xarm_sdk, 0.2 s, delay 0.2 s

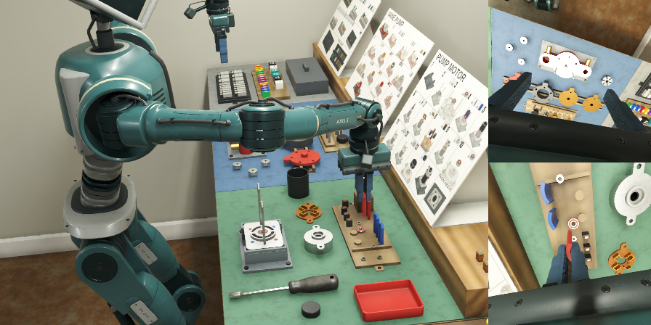R 571 -229 95, 0 1 -100, -100 2 0, 7. L 327 349 302, 0 0 -100, 0 100 0, 110. Base. Camera 153 -1460 845, 10 89 -45, 98 -15 -8
right.set_servo_cartesian([570.9, -229.3, 94.6, -179.9, 0.3, -91.1])
right.set_gripper_position(54)
left.set_servo_cartesian([327.0, 349.4, 302.2, -180.0, 0.0, 180.0])
left.set_gripper_position(850)
base.move(0.0, 0.0, 0.0)

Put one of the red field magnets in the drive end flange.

right.set_servo_cartesian([477.5, -244.4, 109.6, -179.9, 0.3, -108.0])
right.set_gripper_position(39)
left.set_servo_cartesian([326.7, 349.3, 302.6, -180.0, 0.0, 180.0])
base.move(-0.1, -0.2, 0.0)
